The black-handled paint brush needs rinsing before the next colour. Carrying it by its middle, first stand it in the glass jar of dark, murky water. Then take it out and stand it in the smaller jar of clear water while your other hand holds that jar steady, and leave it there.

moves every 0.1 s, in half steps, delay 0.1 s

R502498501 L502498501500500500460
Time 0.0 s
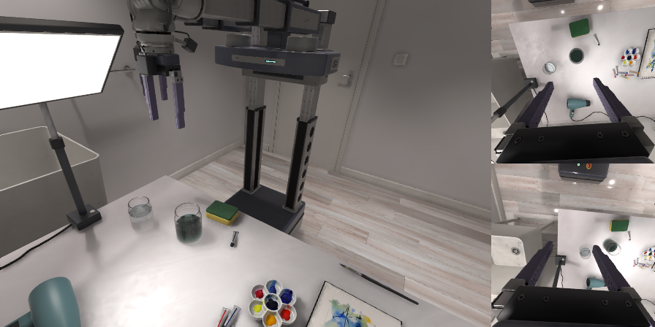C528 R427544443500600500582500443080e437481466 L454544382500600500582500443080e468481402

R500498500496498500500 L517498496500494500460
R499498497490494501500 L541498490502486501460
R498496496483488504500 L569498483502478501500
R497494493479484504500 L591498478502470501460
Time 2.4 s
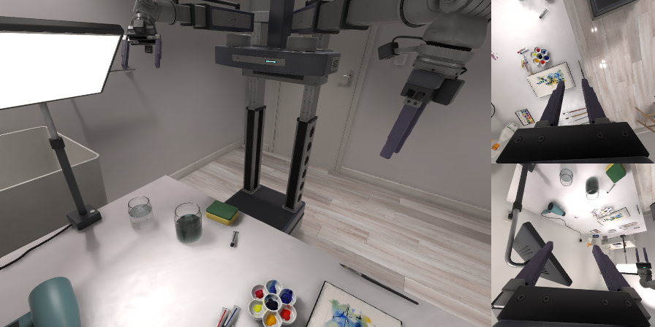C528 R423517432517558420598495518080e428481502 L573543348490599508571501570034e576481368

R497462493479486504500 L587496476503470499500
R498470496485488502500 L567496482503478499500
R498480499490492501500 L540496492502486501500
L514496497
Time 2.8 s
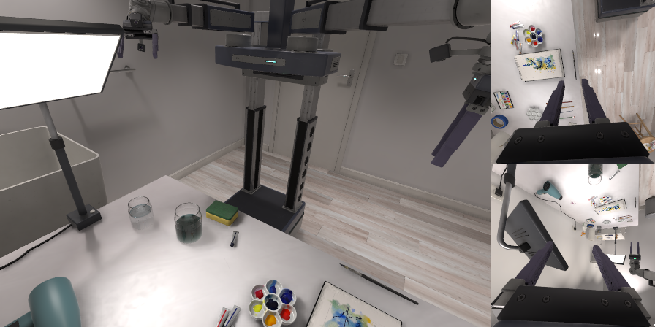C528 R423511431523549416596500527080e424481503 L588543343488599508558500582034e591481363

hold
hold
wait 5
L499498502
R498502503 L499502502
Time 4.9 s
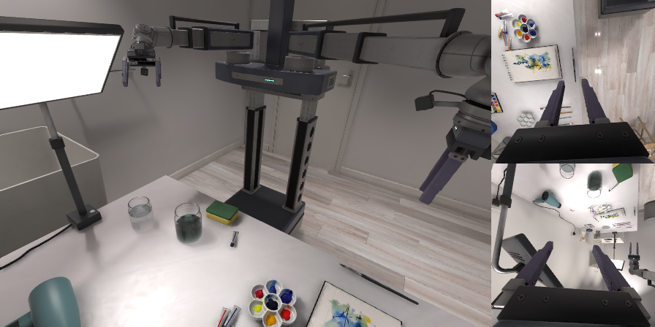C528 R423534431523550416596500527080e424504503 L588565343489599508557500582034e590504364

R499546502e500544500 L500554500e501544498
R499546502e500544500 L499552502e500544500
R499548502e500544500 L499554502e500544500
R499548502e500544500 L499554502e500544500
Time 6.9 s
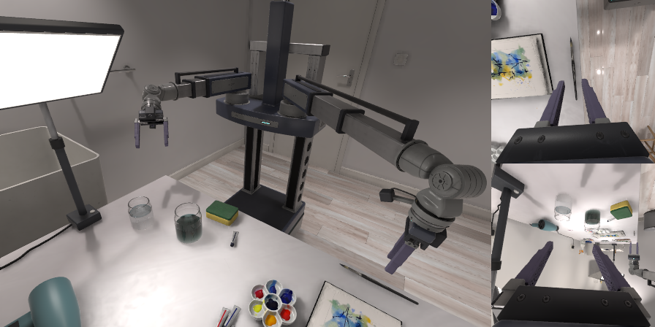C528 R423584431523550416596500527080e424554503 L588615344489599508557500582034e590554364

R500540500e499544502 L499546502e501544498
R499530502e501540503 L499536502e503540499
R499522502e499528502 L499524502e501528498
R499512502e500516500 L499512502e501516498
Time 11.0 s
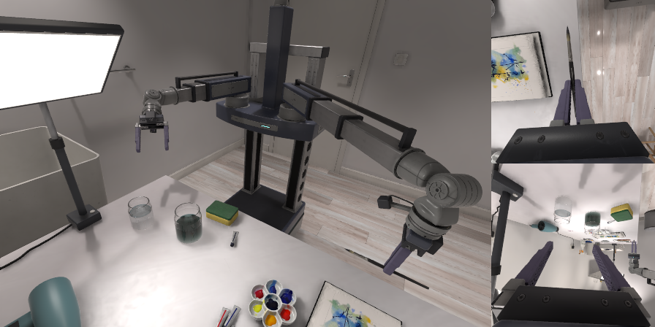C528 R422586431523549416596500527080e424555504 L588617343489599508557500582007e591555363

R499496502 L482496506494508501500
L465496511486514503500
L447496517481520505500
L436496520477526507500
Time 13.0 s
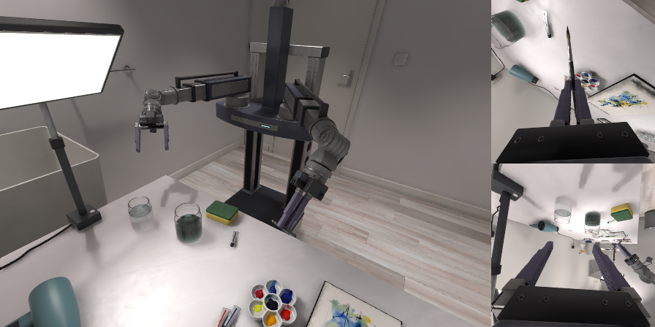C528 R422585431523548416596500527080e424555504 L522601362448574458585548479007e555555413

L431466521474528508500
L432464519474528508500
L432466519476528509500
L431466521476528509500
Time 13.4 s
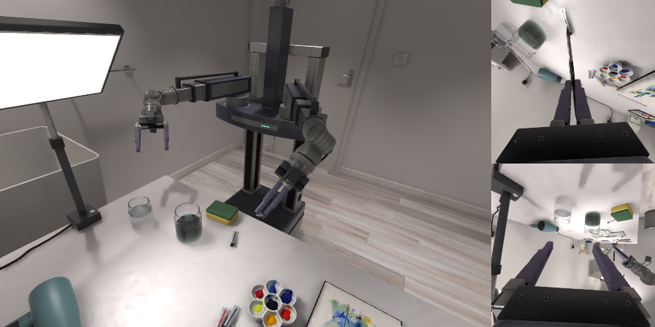C528 R422585431523548416596500527080e424555504 L507595366435563458575546453007e549555417

L431464521474528508500
L431464521474528508500
L434464520474528508500
L433466522474528508500
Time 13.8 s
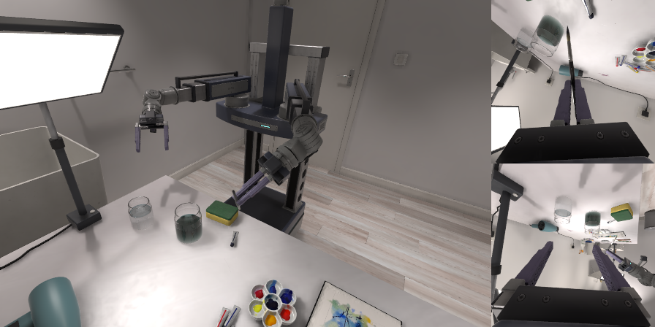C528 R422585431523548416596500527080e424555504 L493588370425553461563540433007e545555419

L434466520474528508500
L431466521474528508500
L431468521476528509500
L431468521476528509500
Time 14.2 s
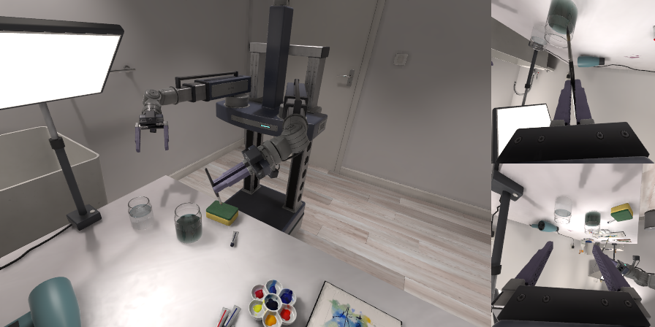C528 R422585431523548416596500527080e424555504 L479582374415542469545528415007e538555419

L432470519474528508500
R502498501 L431472521474530508500
L432474519474528508500
L435476519477528507500
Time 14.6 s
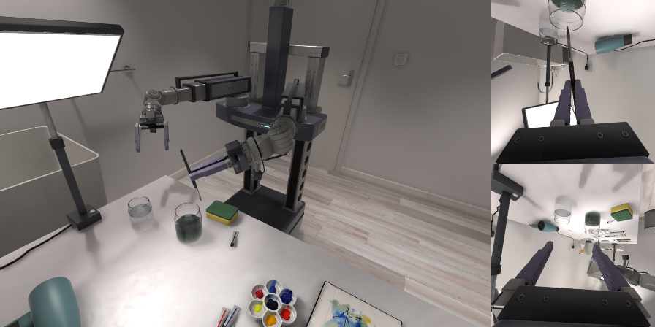C528 R423585431523548416596500527080e424555504 L464576378408533481524513404007e529555415

L447480517480522506500
L464486513485516505500
L480490509
hold
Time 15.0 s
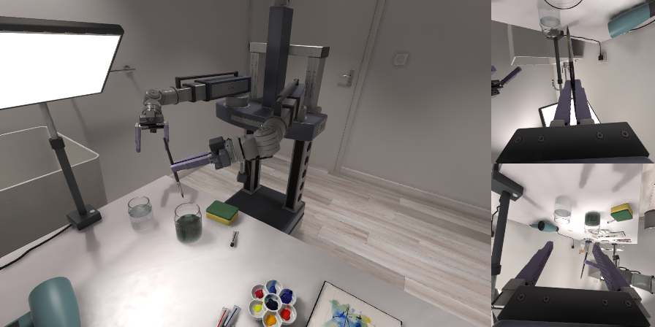C528 R423585431523548416596500527080e424555504 L453573381404528491510500400007e521555411

hold
L502498501500500500500
L502500501
R500506500e500508500 L500506500e501508498
R500518500e500520500 L500518500e501520498
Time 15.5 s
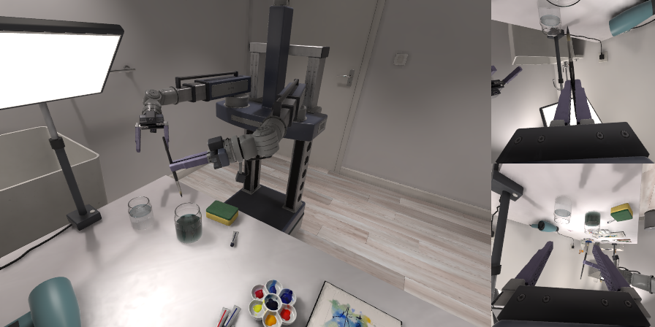C528 R423585431523548416596500527080e424555504 L453573382404528491510500400007e521555411

R499532502e500534500 L500532500e501534498
R499544502e500540500 L502544501e500540500
R500554500e500544496 L502554501e498544499
R502554501e500544496 L499556502e498544499
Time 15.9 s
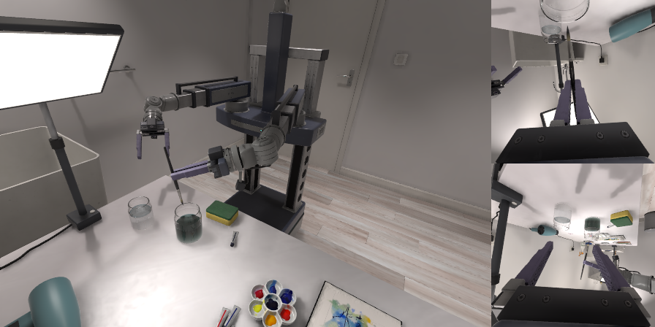C528 R422595431523549416596500527080e424564503 L453582382405528491510500400007e521564411

R502550501e501544498 L499550502e498544499
R499548502e500544500 L500546500e498544499
R499546502e500544500 L500546500e501544498
R500546500e500544500 L500546500e500544500
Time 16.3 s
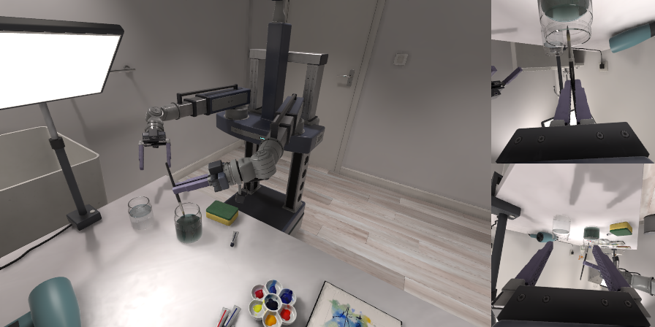C528 R422605431523550416596500527080e424574503 L453592381405529491510500400007e520574411

R500548500e501544498 L501546503e500544500
R500546500e500544500 L501546503e500544500
R501546503e500544500 L500546500e501544498
R501538503e501544503 L500538500e501544498
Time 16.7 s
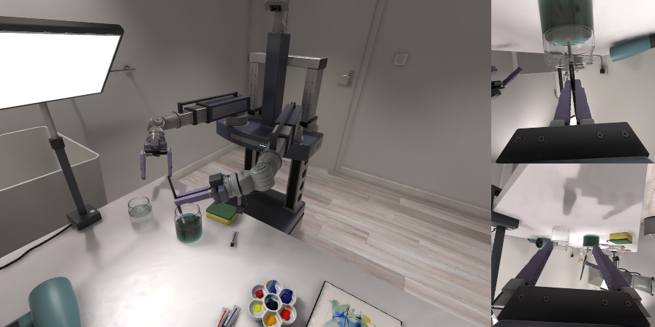C528 R422614431523550416596500527080e424582503 L453601382405529491510500400007e520582411

R500526500e500534504 L500526500e503534499
R500510500
hold
hold
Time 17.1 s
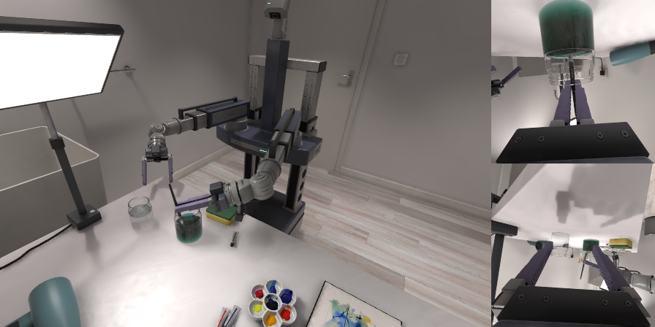C528 R422619431523548416596500527080e424589504 L453606381404527491510500400007e521589411

hold
hold
R492504474502500501500 L501498503500500500521
R484510446506500501500
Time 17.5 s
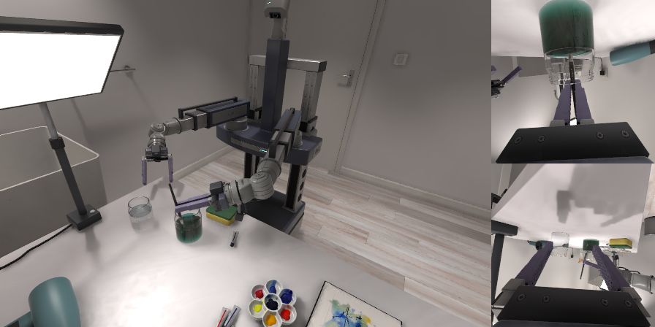C528 R422619431523549416596500527080e424588504 L453606381404528491510500400007e521588411

R475518422509500501500
R475520410511500502500 L500498500
R487514410508500502500
R501508414503500502500
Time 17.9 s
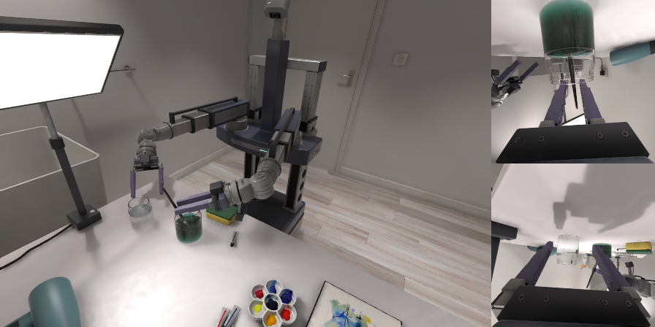C528 R418623413523555419596500527080e419588487 L453606382404528491510500400028e521588411

R512502423
R517498431
R517498442
R514498455
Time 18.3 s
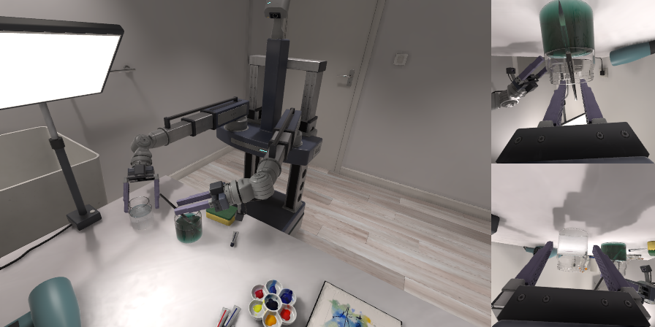C528 R420624397522556420596500527080e419588470 L453606382404528491510500400028e521588411

R510498469500500500500
R505498480
R502498492
hold
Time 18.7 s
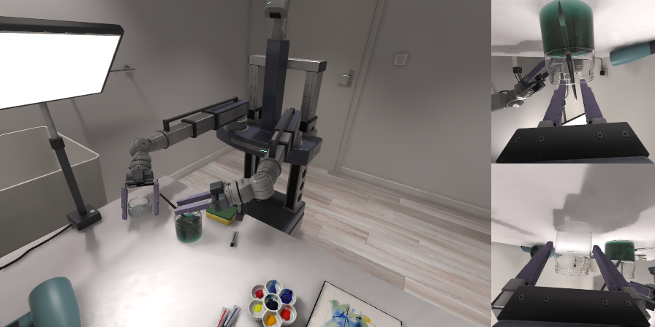C528 R422624390522556420596500527080e420588462 L453606382404528491510500400028e521588411

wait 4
R500498500
hold
hold
hold
L492498502
L486498501
L486498501
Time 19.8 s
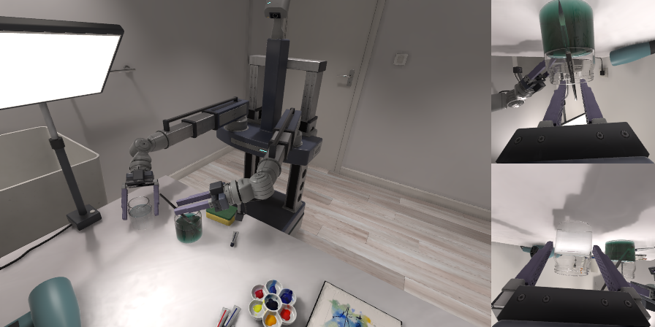C528 R422624390522556420596500527080e421588462 L453606382404528491510500400028e520588411

L490496501
L494496501
hold
L499498502500500500497
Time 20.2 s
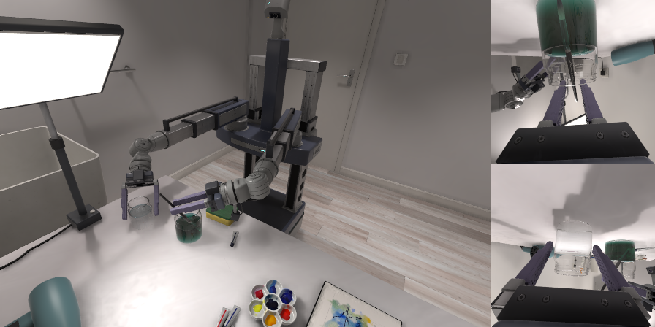C528 R422624390522556420596500527080e421588462 L450606381404527491510500400028e518588411

L500498500500500500496
hold
hold
L501498503500500500497
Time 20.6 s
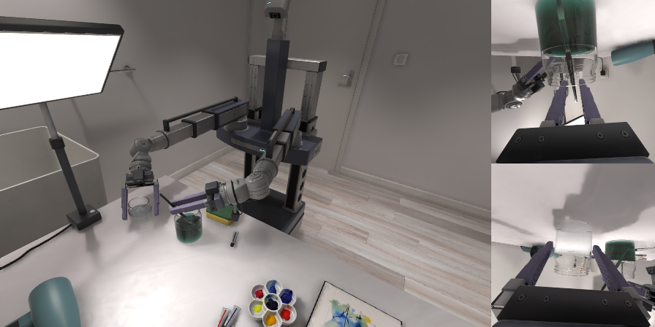C528 R422624390522556420596500527080e421588462 L450606381404528491510500400024e518588411

hold
L501496503499500502497
L500496500
L500498500500500500497
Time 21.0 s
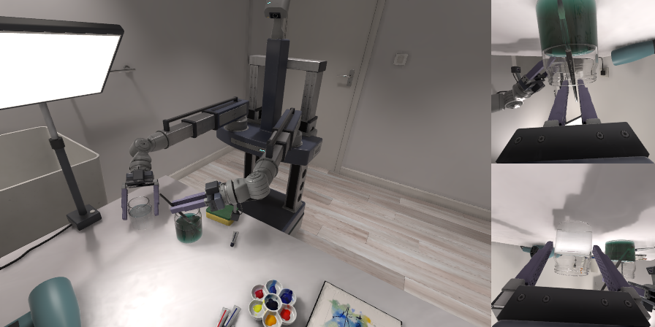C528 R422624390522556420596500527080e421588462 L450606382404527491509500400018e518588411

hold
L501498503500500500497
hold
L500498500500500500497
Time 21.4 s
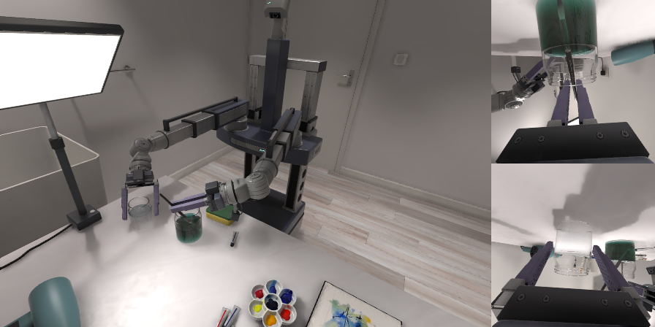C528 R422624390522556420596500527080e421588462 L450606382404527491510500400012e518588411

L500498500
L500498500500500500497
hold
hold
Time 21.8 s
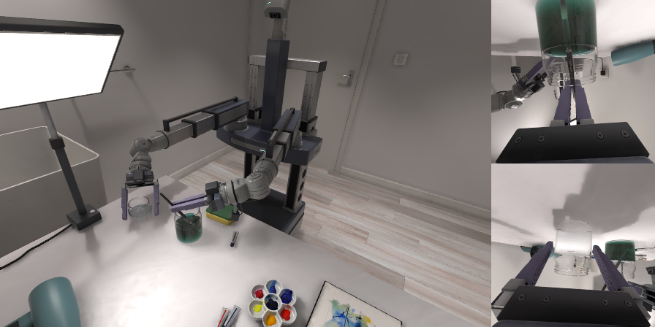C528 R422624390522556420596500527080e421588462 L450606381404528491510500400006e518588411

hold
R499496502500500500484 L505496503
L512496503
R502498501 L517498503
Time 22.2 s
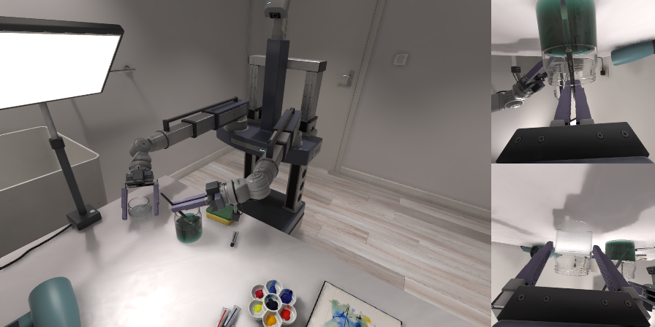C528 R422624390522556420596500527080e420588462 L451606382404527491510500400006e518588411

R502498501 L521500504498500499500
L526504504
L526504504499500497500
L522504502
